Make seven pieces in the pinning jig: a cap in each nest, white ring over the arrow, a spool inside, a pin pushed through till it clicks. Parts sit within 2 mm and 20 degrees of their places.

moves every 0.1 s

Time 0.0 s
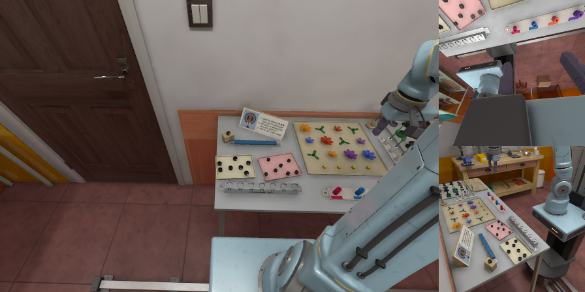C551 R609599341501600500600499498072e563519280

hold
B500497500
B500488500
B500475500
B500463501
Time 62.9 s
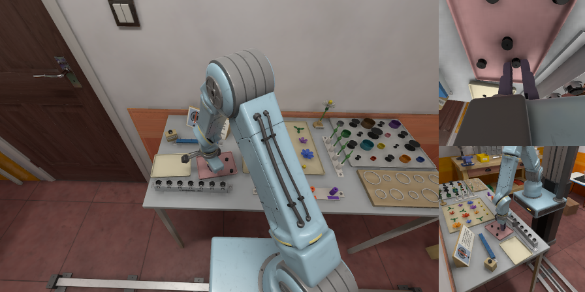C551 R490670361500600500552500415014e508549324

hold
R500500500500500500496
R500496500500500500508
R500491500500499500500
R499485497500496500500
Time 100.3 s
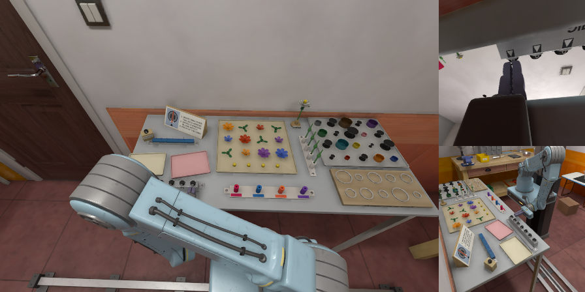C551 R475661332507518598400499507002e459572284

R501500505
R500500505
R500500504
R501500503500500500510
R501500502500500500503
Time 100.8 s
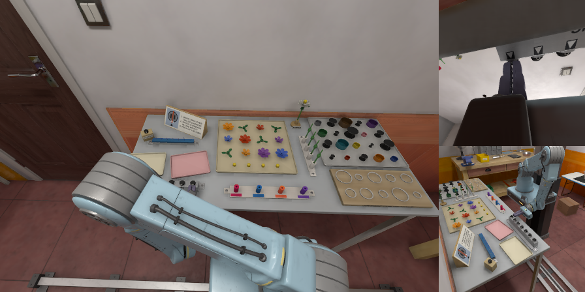C551 R476661334507518598400499507006e459572285

hold
hold
R501500499
R501498497500498500500
R499496495500496500500
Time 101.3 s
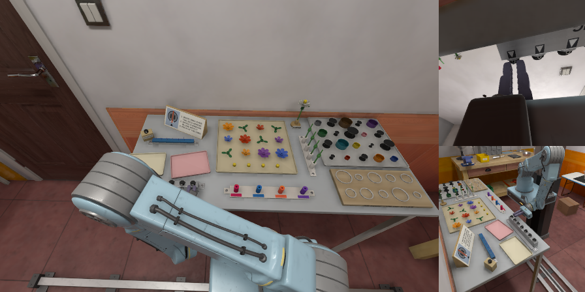C551 R476661333505518598400499505008e459572285

R499497496500497500500
hold
hold
R500500500500500500492
hold
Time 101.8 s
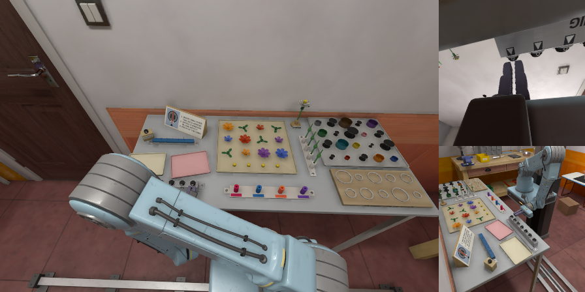C551 R476660332503518598400499503005e459571284

hold
hold
hold
R500500502
R500500503
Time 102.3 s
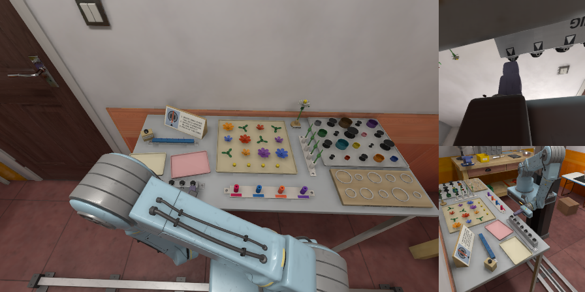C551 R476660333503518598400499503000e459571284

R500500505
R500500506
R500500507
R500500507
R500501507
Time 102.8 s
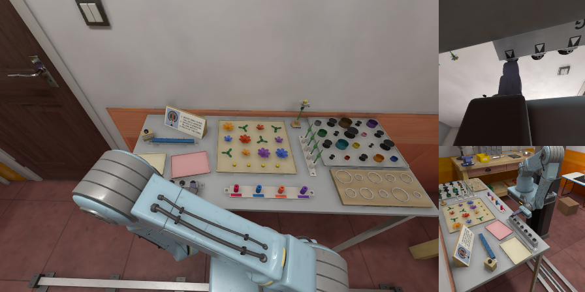C551 R476660335503518598400499503000e460571286

R500501506
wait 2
R500501503
R500500499
R500498497
R500494495
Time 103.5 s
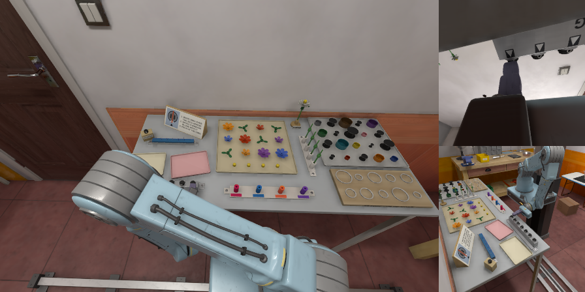C551 R476660335503518598400499503000e460571285

R500488495
R499484499499501503510
R497481506497505510508
R497481514495510517500
R495485522492516526500
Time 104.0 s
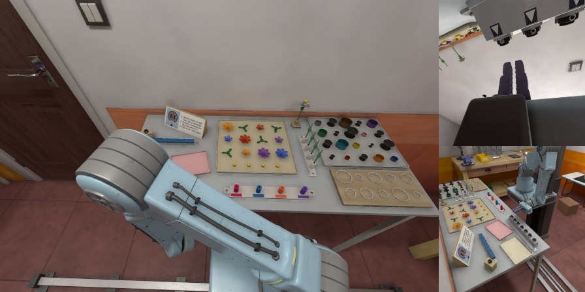C551 R475651336508523597402485511006e469558288

R492491528491520534500
R491495532491524539500
R491499533491527539500
R491500533492529539500
R492500533492529538500
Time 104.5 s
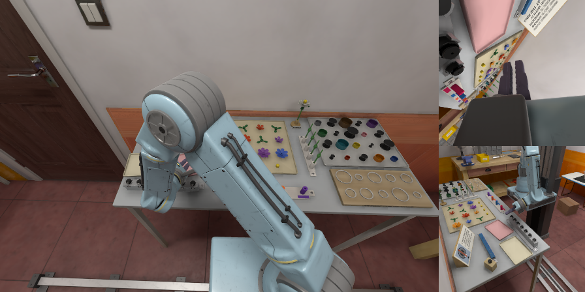C551 R471649351524547585440438551006e489548307

R492500533493530536500e534499534
R491500534493533536500
R491501533493534534500
R491500532493534532500
R491500533492536531500
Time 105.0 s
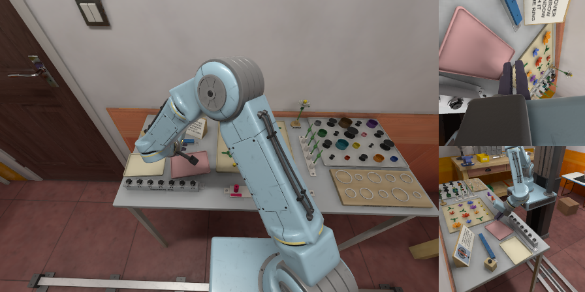C551 R465649371526578557536437569006e505550324

R491501533492537530500
R491503533492538529500
R491506532491538527500e522525530
R492512531490537524500e519530530
R494517528490534521500e514532527
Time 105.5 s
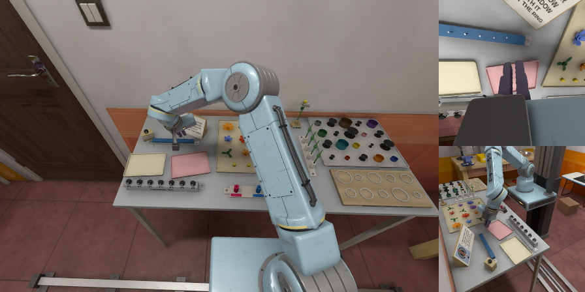C551 R461652389511595528595482525006e516563340

R494520521492526515500e509530521
R497521514495517510500
R498517507498509505500
R500511502
R499506500
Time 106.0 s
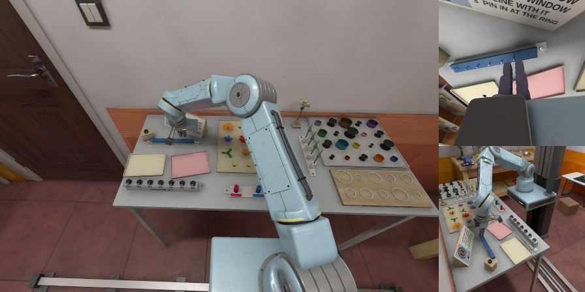C551 R459660396501598518600500496006e519573347

hold
hold
hold
hold
R500502499
R501504499499500501500
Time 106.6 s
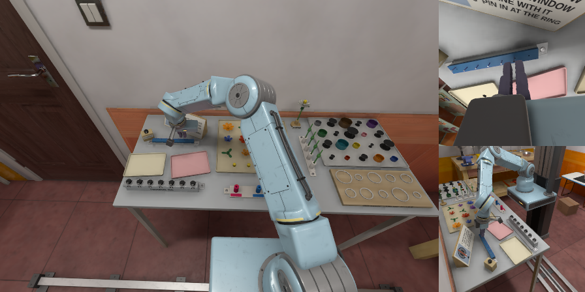C551 R459662396501598518600500497006e519574347

R501506499
R501506500
R500504500
R502502500
hold
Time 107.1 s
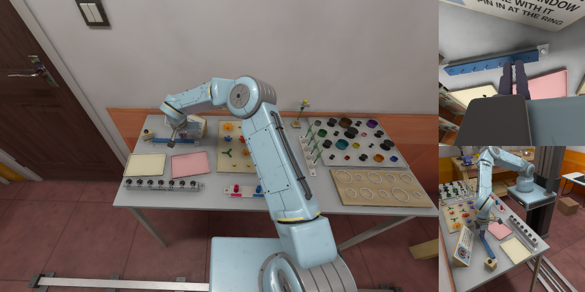C551 R460664396500598517600500497006e519575348

hold
R500500500500500500494
hold
hold
hold
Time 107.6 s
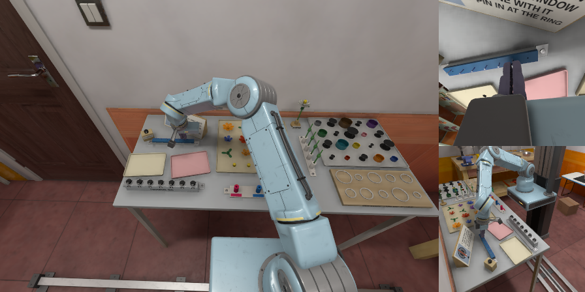C551 R460664396500598517600500497001e519575348

hold
hold
R500499500
hold
R500497500
R500496500
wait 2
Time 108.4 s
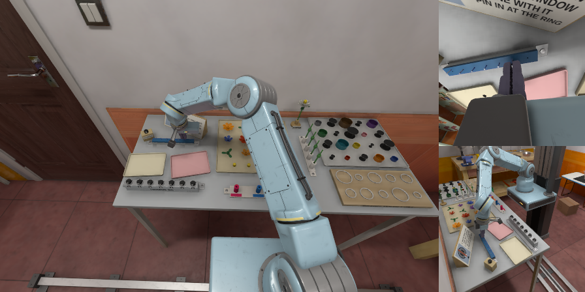C551 R460664396500599517600500497001e520575347

R501495500501500503500
R502495500501500508500
R503495500501500512500
R503495500502500514500
R504495500502501513500
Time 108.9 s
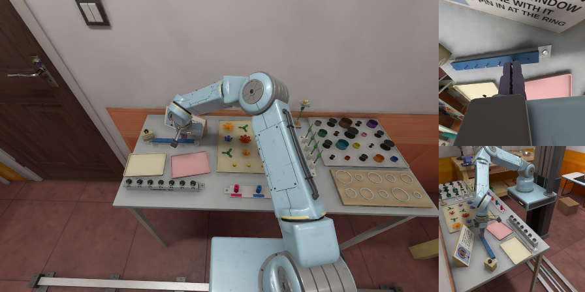C551 R460664395485597518599516497001e528573349

R504495500501501510500
R503495500500500506500
hold
hold
hold
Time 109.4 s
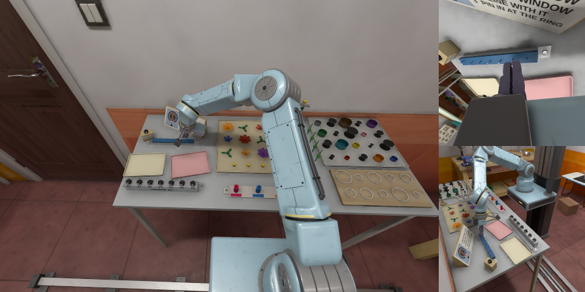C551 R461662396475595519597526497001e534573350

hold
hold
R500501499
R500502499
hold
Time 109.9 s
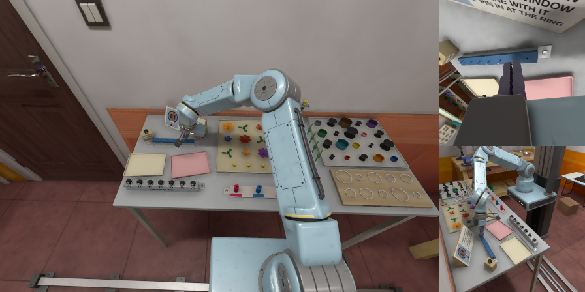C551 R461663395475595519597526497001e534573350

hold
hold
R500495500
R500490499
R500484497502497498500
R500480493505492494500
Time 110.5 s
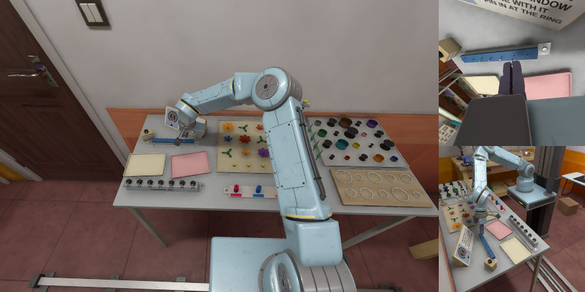C551 R461659395476595519597525499001e534570348

R501477486509484489500e491476485
R501479479512477483500e486472480
R501484473514471478500
R501490468515467474500
R502496467515465471500
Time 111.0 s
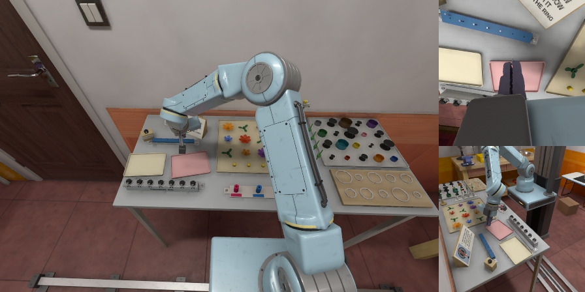C551 R462650383496594535589487545001e524555337

R502499467514465470500
R502500466513465468500
R502500467512466467500e464490472
R501500467511467466500e464494472
R501500467511468465500e462497470
